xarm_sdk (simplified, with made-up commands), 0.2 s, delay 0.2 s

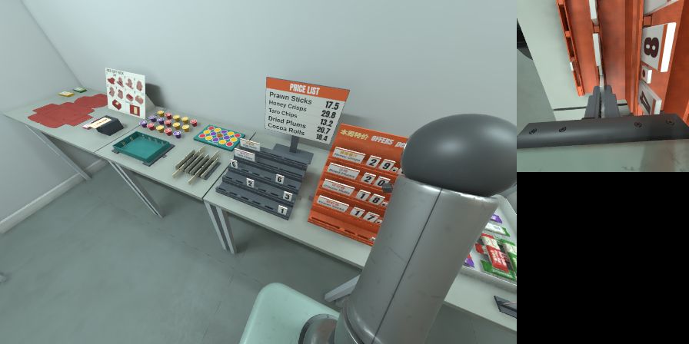R 477 -135 104, 0 0 -100, 100 0 0, 5. Base. Camera 5 183 684, 62 29 -73, 42 -91 0
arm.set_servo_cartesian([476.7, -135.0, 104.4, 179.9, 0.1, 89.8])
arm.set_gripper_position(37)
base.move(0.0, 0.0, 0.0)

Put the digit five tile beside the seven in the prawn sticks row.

arm.set_servo_cartesian([476.7, -135.1, 104.5, 179.9, 0.1, 89.8])
arm.set_gripper_position(169)
base.move(0.0, -0.1, 0.0)
